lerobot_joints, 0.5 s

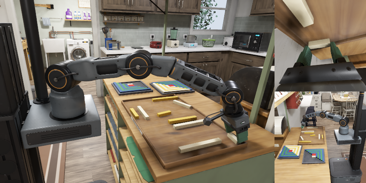R joints 30 71 39 9 50 -24, 690 -331 38, 34 -7 -94, 19 98 0, 57. Torso joints 512. Base. Camera 103 -757 435, 33 88 -35, 94 -35 2
{"j1.pos": 30.1, "j2.pos": 71.1, "j3.pos": 39.1, "j4.pos": 9.0, "j5.pos": 50.3, "j6.pos": -23.8, "grip.pos": 60, "t1.pos": 511.5, "forward.pos": 0.0, "left.pos": 0.0, "turn_left.pos": 0.0}

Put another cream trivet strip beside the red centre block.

{"j1.pos": 29.8, "j2.pos": 67.5, "j3.pos": 42.8, "j4.pos": 8.9, "j5.pos": 49.7, "j6.pos": -23.6, "grip.pos": 50, "t1.pos": 511.6, "forward.pos": 0.0, "left.pos": 0.0, "turn_left.pos": 0.0}
